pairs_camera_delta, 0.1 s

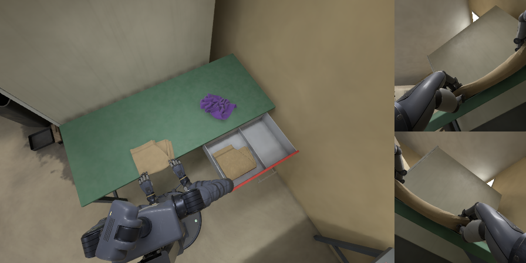R -196 232 1361, -51 -52 69, -19 -71 -68, 0, tips 16 50 120, 24 63 127, 3 53 124, -13 50 122, -28 52 109. L -372 317 1323, -35 -60 72, 19 71 68, 2, tips 19 -44 122, 23 -62 126, 3 -59 125, -13 -56 123, -28 -56 109. Base. Camera 2183, 1 -38 -92

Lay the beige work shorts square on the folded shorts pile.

R: position x=+0 y=-1 z=-2 rotation rx=-0.2 ry=+0.1 rz=-0.1 thumb thumb_x=+4 thumb_y=+29 thumb_z=-19 index index_x=-5 index_y=-31 index_z=-13 middle middle_x=+2 middle_y=-9 middle_z=-4 ring ring_x=+0 ring_y=+0 ring_z=+0 little little_x=+0 little_y=+0 little_z=+0 | L: position x=+0 y=-1 z=-1 rotation rx=-0.3 ry=+0.2 rz=-0.1 grip=-2 thumb thumb_x=+2 thumb_y=-32 thumb_z=-20 index index_x=-4 index_y=+26 index_z=-12 middle middle_x=+1 middle_y=+13 middle_z=-5 ring ring_x=+0 ring_y=+3 ring_z=-1 little little_x=+0 little_y=+0 little_z=+0 | base forward=+0 left=+0 turn_left=+0.0
